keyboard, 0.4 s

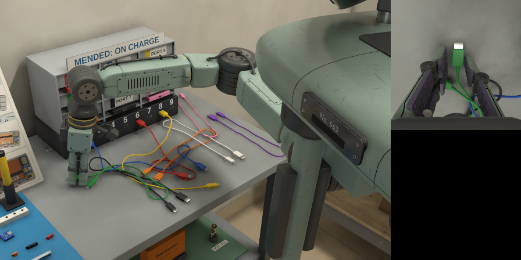R -270 715 957, -15 99 -1, -8 0 100, 25. Base. Camera 737, 1 52 85, 100 -2 0

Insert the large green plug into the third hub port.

> d1 x25
